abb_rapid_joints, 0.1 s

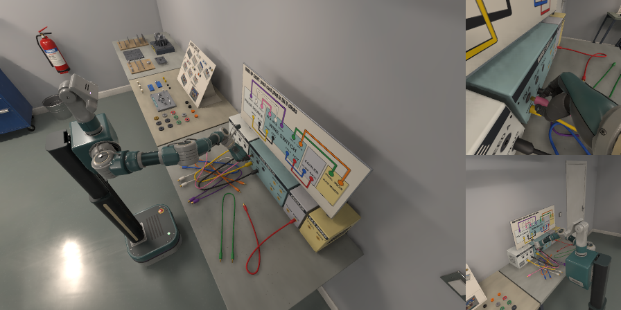R joints 97 23 -125 67 -121 73 -22, 745 -230 975, 55 1 -84, 2 -100 0, 7, tips 17 32 124, 16 61 125, 7 46 62, -10 44 55, -22 42 51. Torso joints 741. Base. Camera 259 -932 1979, 31 57 -76, 88 -48 1
MoveAbsJ [96.9,23.4,-124.7,67.1,-121.4,73.0,-22.2], vmax, fine, tool0;
g_MoveTo 6.6;
Set_thumb [17.2,31.5,124.0];
Set_index [15.5,60.5,125.2];
Set_middle [6.8,45.6,62.2];
Set_ring [-10.0,43.8,55.1];
Set_little [-22.5,42.0,50.7];
Set_torso [740.8];
Set_base [0.0,0.0,0.0];

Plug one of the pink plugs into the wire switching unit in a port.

MoveAbsJ [96.2,22.6,-124.5,65.2,-121.2,72.3,-23.0], vmax, fine, tool0;
g_MoveTo 0.0;
Set_thumb [18.8,50.0,117.9];
Set_index [17.9,43.0,118.9];
Set_middle [6.7,45.7,62.4];
Set_ring [-10.1,44.0,54.9];
Set_little [-22.1,42.0,50.9];
